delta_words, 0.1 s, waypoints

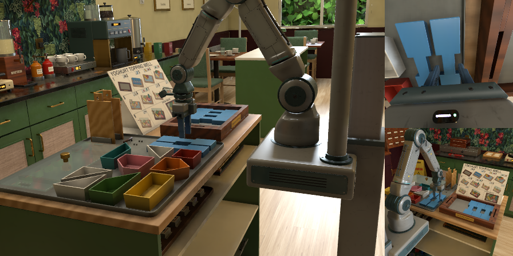R -44 438 1443, 1 100 0, 38 0 93, 47. Base. Camera 493, -1 28 96, 100 4 0

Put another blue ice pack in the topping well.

R right 1 down 19 tipaway 0 B500500501
